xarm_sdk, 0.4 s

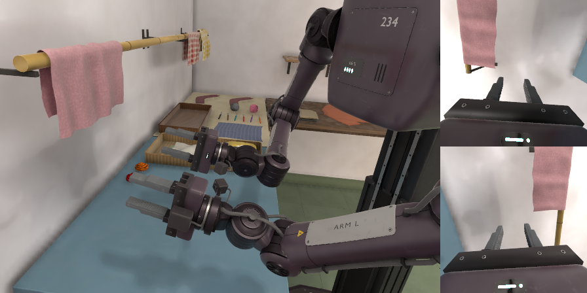R 531 -184 260, 91 -36 20, -18 9 98, 46. L 624 36 261, 87 -45 20, 17 -10 -98, 44. Base. Camera 632 488 547, -31 -86 -40, -95 32 6
right.set_servo_cartesian([531.2, -183.8, 260.3, 78.4, 0.8, 68.3])
right.set_gripper_position(352)
left.set_servo_cartesian([624.0, 35.5, 260.8, -78.5, -0.5, -117.3])
left.set_gripper_position(341)
base.move(0.0, 0.0, 0.0)

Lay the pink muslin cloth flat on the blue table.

right.set_servo_cartesian([555.2, -182.9, 276.9, 64.2, 0.9, 65.5])
left.set_servo_cartesian([643.9, 26.2, 276.8, -64.1, -0.4, -117.4])
base.move(-0.1, -0.1, 0.0)
